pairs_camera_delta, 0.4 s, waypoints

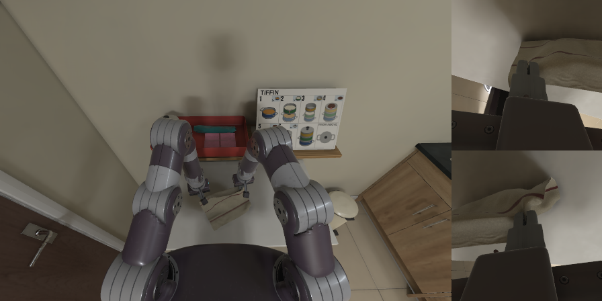R 79 188 890, -5 53 85, 97 -17 16, 2. L -123 227 855, 2 59 80, 97 -20 13, 1. Base. Head 0 48. Camera 1009, 0 -67 -74

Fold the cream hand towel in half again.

R: position x=+9 y=+1 z=-59 rotation rx=-4.9 ry=+1.8 rz=+0.4 grip=-2 | L: position x=+10 y=-3 z=-55 rotation rx=-3.5 ry=+0.6 rz=+1.5 grip=-1 | base forward=+0 left=+0 turn_left=+0.0
